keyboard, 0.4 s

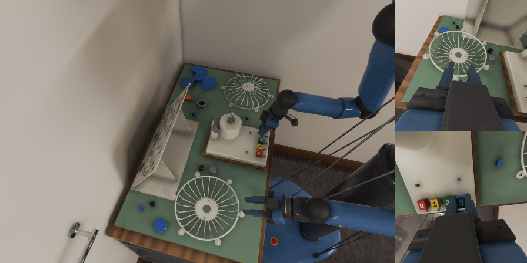R 297 908 633, -20 98 4, 22 0 98, 20. L 180 854 267, -84 49 21, 24 0 97, 34. Base. Camera 1806, 0 82 57, 100 0 0

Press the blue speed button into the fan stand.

R> d4 f1 s3 e1 x20
